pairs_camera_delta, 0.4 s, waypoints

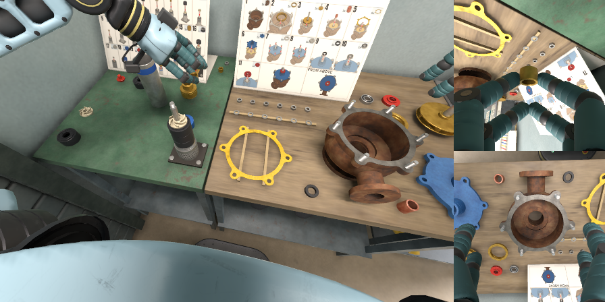R 365 -90 254, 0 53 85, -98 -18 11, 112, tips 19 -66 131, 19 66 131, -19 66 131, -19 -66 131. L -70 -193 428, 61 22 76, -33 -81 49, 15, tips 19 15 131, 19 -16 131, -19 -7 128, -19 6 128. Base. Camera 1289, 0 -53 -85

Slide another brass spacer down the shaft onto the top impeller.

R: position x=+0 y=+0 z=+0 index index_x=+0 index_y=+0 index_z=+0 | L: position x=-33 y=+71 z=-91 rotation rx=-0.5 ry=+8.5 rz=+13.5 grip=-14 thumb thumb_x=+0 thumb_y=-8 thumb_z=-3 index index_x=+0 index_y=+13 index_z=-6 middle middle_x=+0 middle_y=+3 middle_z=-1 ring ring_x=+0 ring_y=-4 ring_z=-2 | base forward=+0 left=+0 turn_left=+0.0
